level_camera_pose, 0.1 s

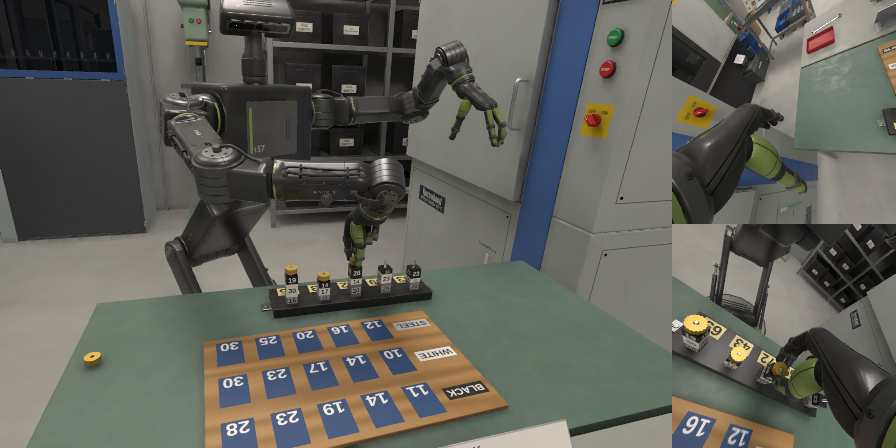R 55 370 805, 0 100 1, -23 0 97, 19, tips 16 30 124, 24 64 125, 6 64 124, -10 40 64, -21 39 57. L 354 144 1061, 0 100 0, -71 0 70, 96, tips 15 12 123, 21 -106 124, 4 -106 125, -13 -107 122, -28 -104 102. Base. Camera 480, 1 34 94, 100 -3 0
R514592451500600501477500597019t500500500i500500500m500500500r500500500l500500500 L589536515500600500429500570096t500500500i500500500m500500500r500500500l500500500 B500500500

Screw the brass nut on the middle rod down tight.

R513592451500600500506500600003t501515495i499493498m500494498r500500498l500500499 L588536515500600500429500570096
